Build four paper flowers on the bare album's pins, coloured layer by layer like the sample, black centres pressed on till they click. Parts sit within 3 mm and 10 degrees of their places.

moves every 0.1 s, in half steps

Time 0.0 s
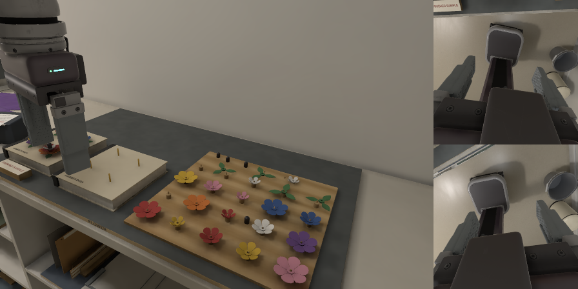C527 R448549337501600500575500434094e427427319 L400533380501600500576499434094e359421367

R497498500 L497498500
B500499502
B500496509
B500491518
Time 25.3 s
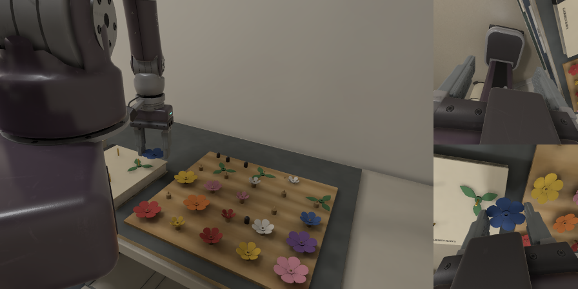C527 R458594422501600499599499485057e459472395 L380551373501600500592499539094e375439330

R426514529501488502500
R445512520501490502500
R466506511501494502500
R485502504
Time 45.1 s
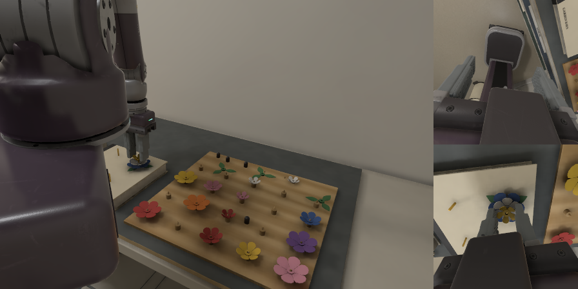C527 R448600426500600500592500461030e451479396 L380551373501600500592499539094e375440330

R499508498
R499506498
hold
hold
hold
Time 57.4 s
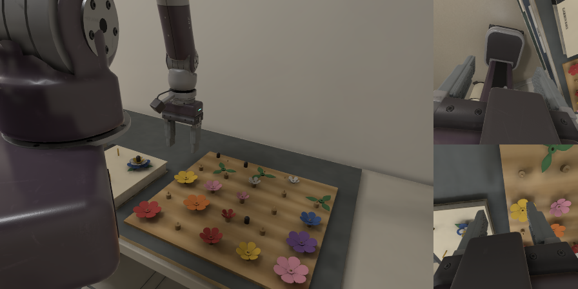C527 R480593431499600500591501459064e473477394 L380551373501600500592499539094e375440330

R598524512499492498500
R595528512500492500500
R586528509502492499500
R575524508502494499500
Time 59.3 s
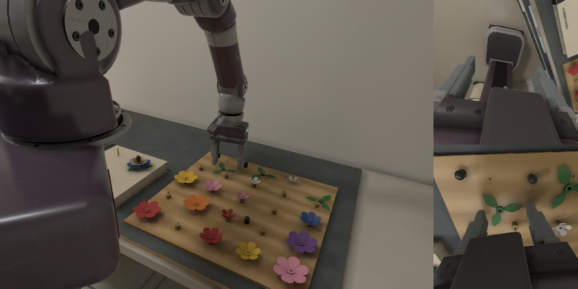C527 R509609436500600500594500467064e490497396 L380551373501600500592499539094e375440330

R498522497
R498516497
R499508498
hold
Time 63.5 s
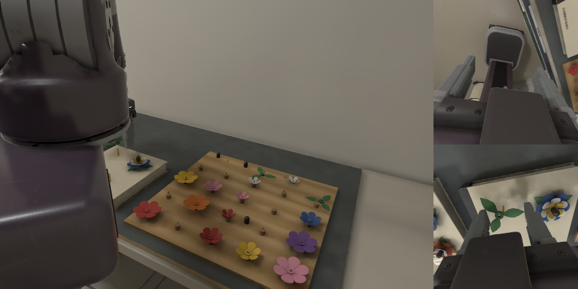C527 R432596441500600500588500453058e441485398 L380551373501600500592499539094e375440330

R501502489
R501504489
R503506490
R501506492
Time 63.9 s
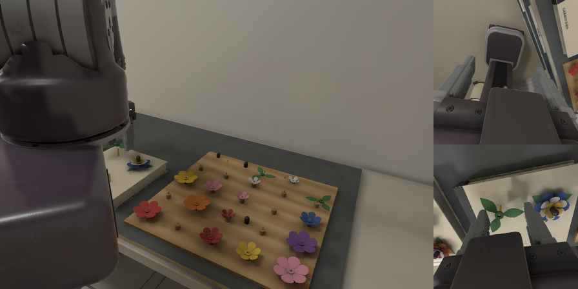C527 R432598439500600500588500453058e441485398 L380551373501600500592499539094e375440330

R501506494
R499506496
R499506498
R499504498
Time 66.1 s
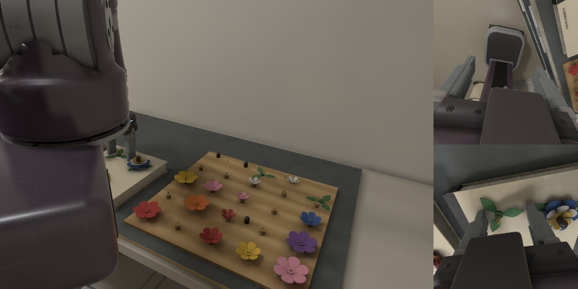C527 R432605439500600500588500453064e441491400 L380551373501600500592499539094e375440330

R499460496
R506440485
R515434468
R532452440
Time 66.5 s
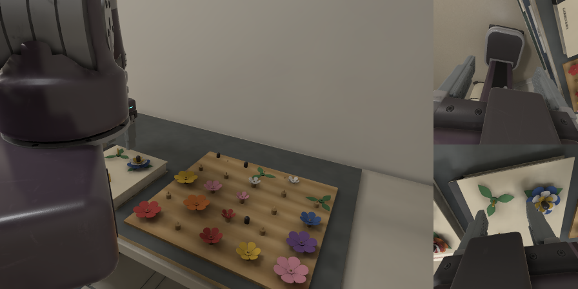C527 R434593435500600501588501453064e442481396 L380551373501600500592499539094e375440330

R547478413
R552494401
R554498400
R552506401
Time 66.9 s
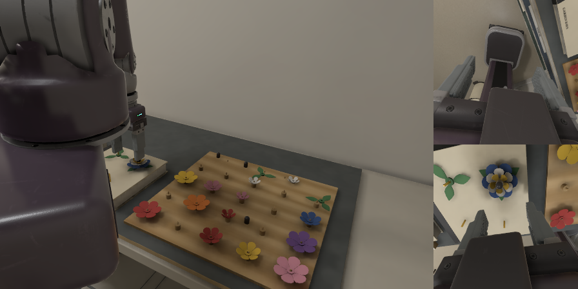C527 R446592415500600501588501453064e448471390 L380551373501600500592499539094e375440330

R552512401
R552520401
R551526402e536510507 Le500498500
R547528410e538518516
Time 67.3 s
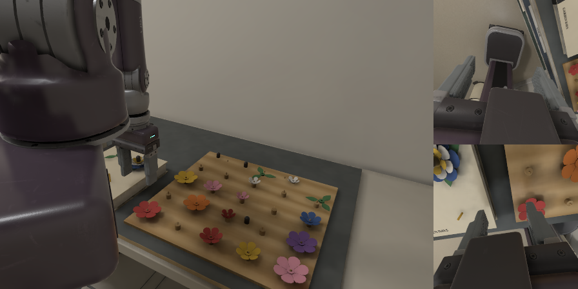C527 R457597395500600500588500453064e456470388 L380551373501600500592499539094e375440330

R540526424
R529520442
R520512457
R509504475
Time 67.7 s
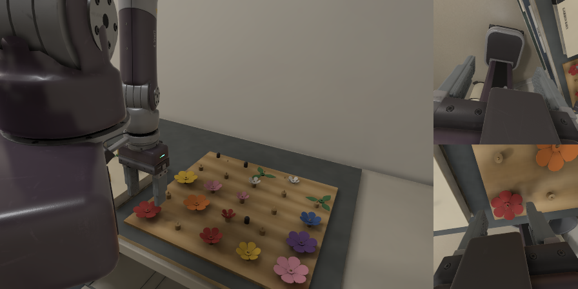C527 R463601384500600500588501453064e463474389 L380551373501600500592499539094e375439331

R503500490
hold
hold
R499510498
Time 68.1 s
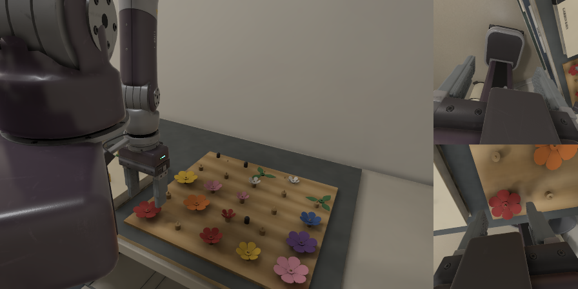C527 R463602384500600500588500453064e463475389 L380551373501600500592499539094e375439331

R498520497500502500500
R498522497
R499520498
R500520497
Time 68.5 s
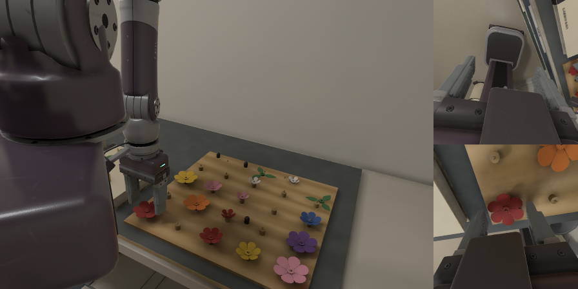C527 R462607384500600500588500453064e463480391 L380551373501600500592499539094e375439331

R499516498
R499512498
R499508498
hold
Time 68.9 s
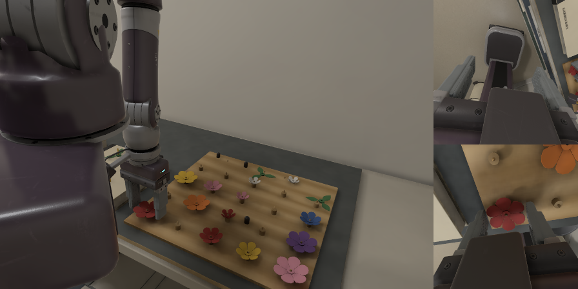C527 R462610384500600500588500453064e463483392 L380551373501600500592499539094e375439331

hold
R499498498502500499495
hold
R500498497500500500500
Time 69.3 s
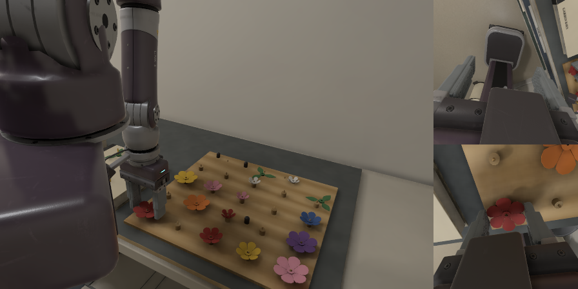C527 R462610384500600500588500453059e463483392 L380551373501600500592499539094e375439331

hold
hold
hold
R498498497500500500497
hold
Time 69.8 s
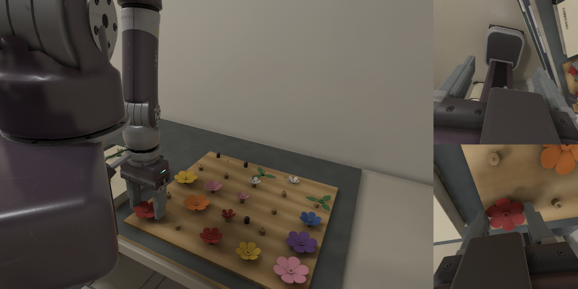C527 R462610384500600500588500453057e463483392 L380551373501600500592499539094e375439331

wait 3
R499498498500500500496
R499498498500500500509
hold
hold
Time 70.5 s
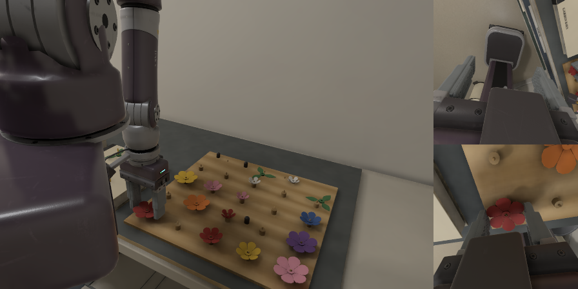C527 R462610384500600500588500453057e463483392 L380551373501600500592499539094e375439331

R500484497
R499466498
R498446501
R493434508
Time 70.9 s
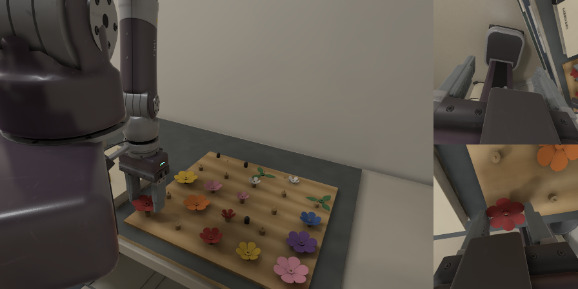C527 R462603385500600500588500453057e463477390 L380551373501600500592499539094e375439331

R479438532
R463450559
R453470580
R451488586
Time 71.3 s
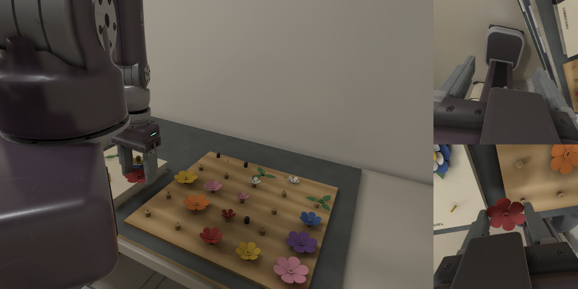C527 R456593395500600500588500453057e456467387 L380551373501600500592499539094e375439331

R450498589
R447500589
R446498587
R448498586
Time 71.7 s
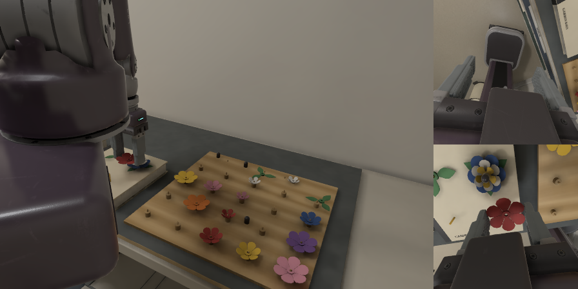C527 R445593414500600499588499453057e448470391 L380551373501600500592499539094e375439331

R448502586
R449508585
R454512578
R460512566
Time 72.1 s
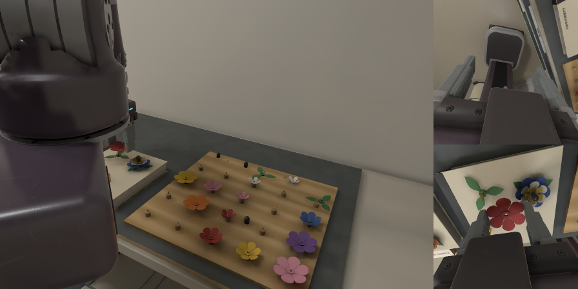C527 R434594432500600499588499453057e442478396 L380551373501600500592499539094e375439331

R471510548
R480508533
R489504516
hold
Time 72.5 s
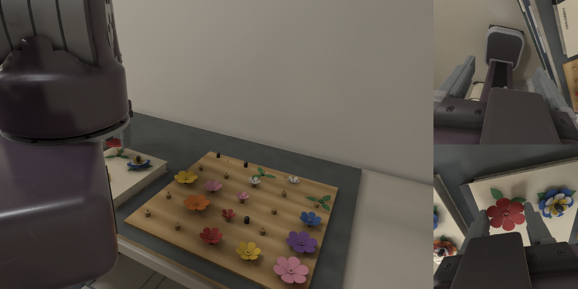C527 R430596440500600500588500453057e440484399 L380551373501600500592499539094e375439331

hold
hold
hold
R500502497
R500508497
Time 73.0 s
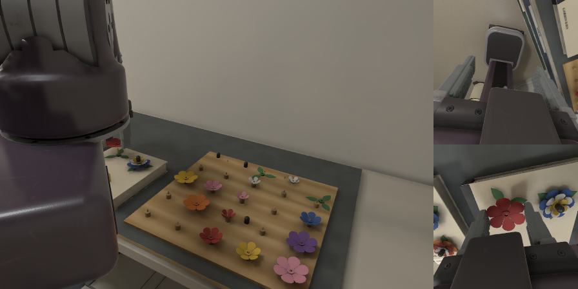C527 R430597440500600500588500453057e440484399 L380551373501600500592499539094e375439331

R500510497
R500508497
R500506497
R499506498
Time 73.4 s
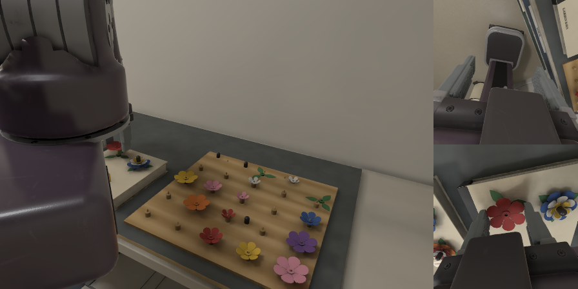C527 R430599440500600500588500453057e440486399 L380551373501600500592499539094e375439331

R499510498
R500512497
R500514497
R499512498
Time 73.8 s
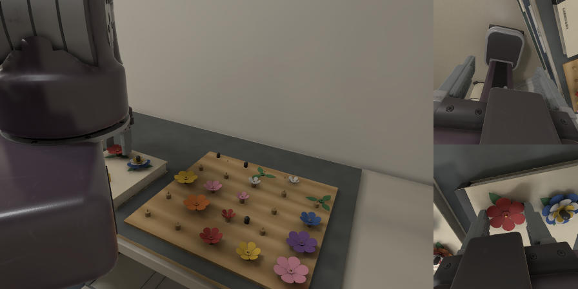C527 R430602440500600500588500453057e440489400 L380551373501600500592499539094e375439331

R499510498
R500508497
R500504497
hold
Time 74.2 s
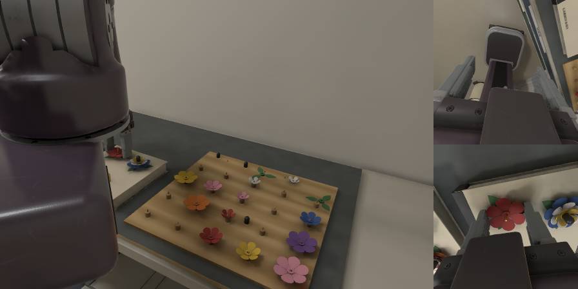C527 R430604440500600500588500453057e440490400 L380551373501600500592499539094e375439331

hold
R499498498500500500510
R499498498500500500507
hold
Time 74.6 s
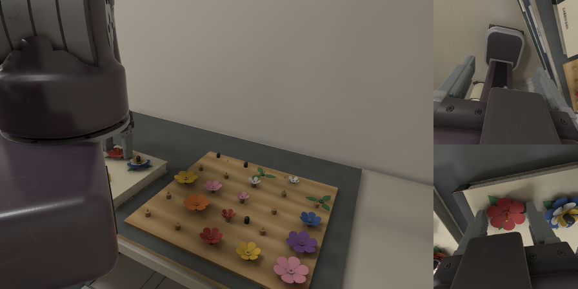C527 R430604440500600500588500453064e440491400 L380551373501600500592499539094e375439331

hold
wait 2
R500478497
R504460495
R519444488
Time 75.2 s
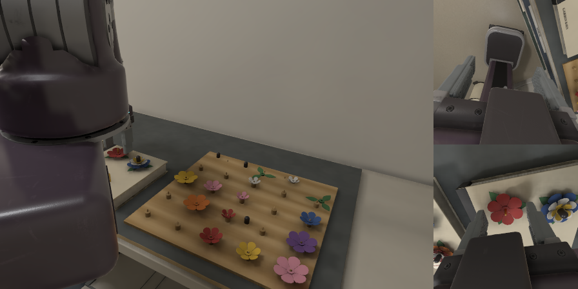C527 R430599440500600500588500453064e440487399 L380551373501600500592499539094e375439331

R540442479500500500486
R567460466
R590484456
R602496452
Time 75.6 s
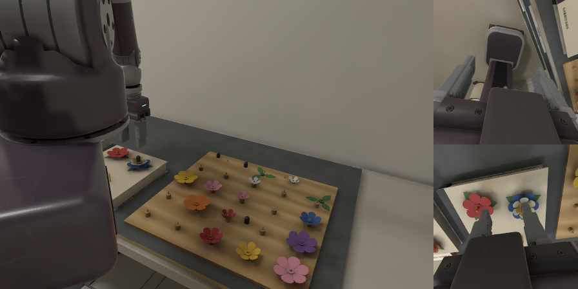C527 R446592433499600501588501453050e448477396 L380551373501600500592499539094e375439331

R602498452
R600498450
R600500450
R600504450
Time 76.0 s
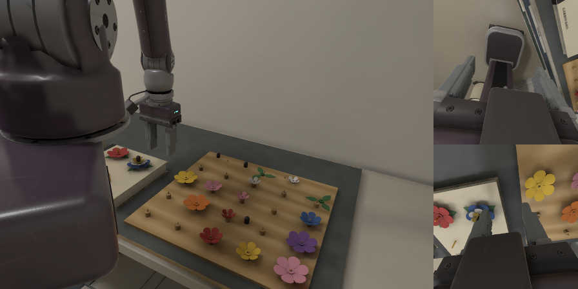C527 R467593423499600500588501453050e462472394 L380551373501600500592499539094e375439331

R599512451
R599518451
R597526452
R587528455
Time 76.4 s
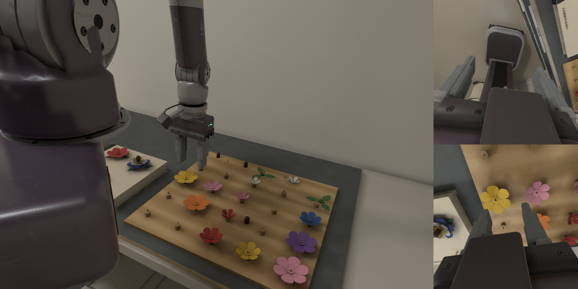C527 R487597414499600500588501453050e478474391 L380551373501600500592499539094e375439331

R576526461
R560520469
R541514478
R521506488
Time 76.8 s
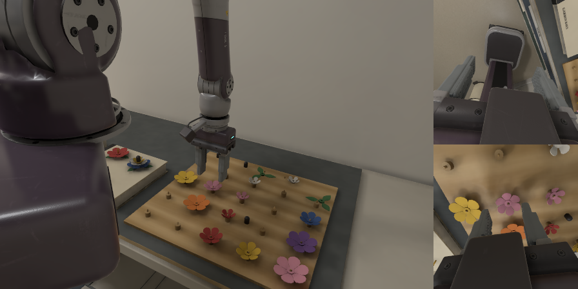C527 R499601409500600500588500453050e488478388 L380551373501600500592499539094e375439331

hold
hold
hold
R500508497
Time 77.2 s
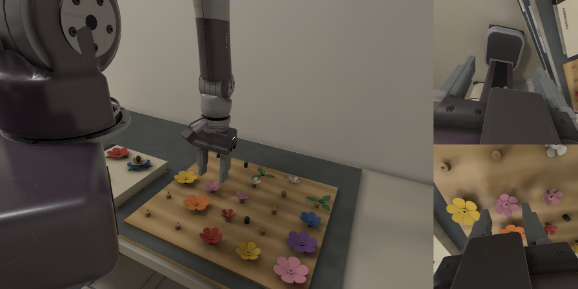C527 R499601409500600500588500453050e489478388 L380551373501600500592499539094e375439331

R500516497
R500520497
R499518498
R499516498
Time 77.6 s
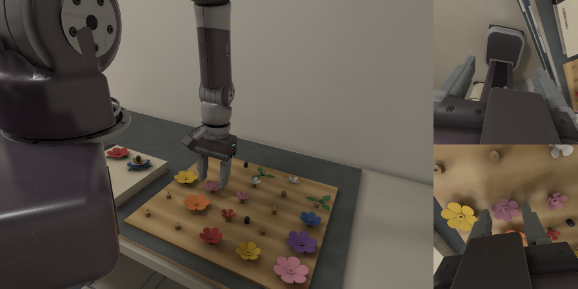C527 R499606409500600500588500453050e489482389 L380551373501600500592499539094e375439331

R499514498
R500512497
R500508497
hold
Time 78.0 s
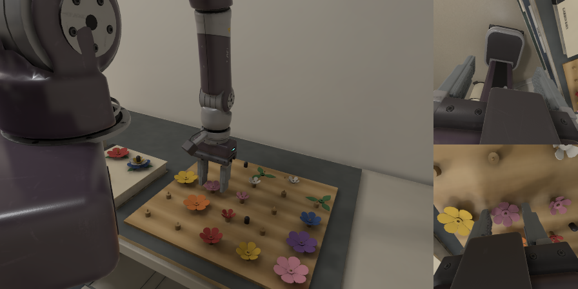C527 R499609409500600500588500453050e490485390 L380551373501600500592499539094e375439331

R498500497
R498498497500500500495
hold
hold
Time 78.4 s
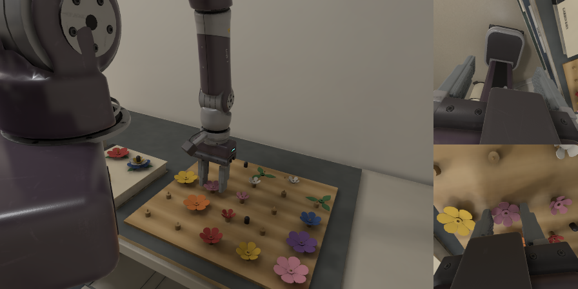C527 R499609409500600500588500453045e490485390 L380551373501600500592499539094e375439331

hold
R499498498500500500497
R499498498500500500496
hold
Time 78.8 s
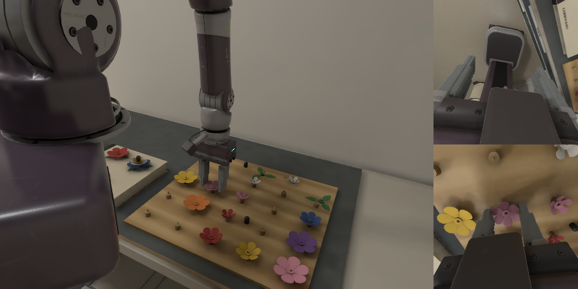C527 R499609409500600500588500453042e490485390 L380551373501600500592499539094e375439331

hold
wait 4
R499484498
R499466498
R496446498500504500500
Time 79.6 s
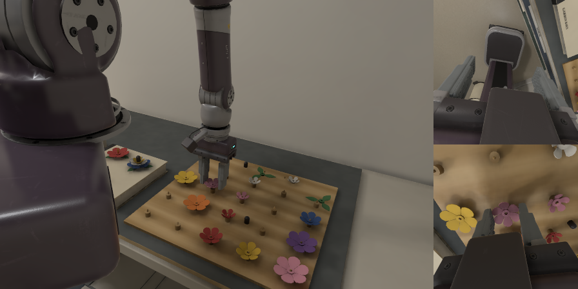C527 R499606409500600500588500453042e489482389 L380551373501600500592499539094e375439331

R487432503500508500500
R461436515500514500500
R434450529500516500500
R414472536500518500500
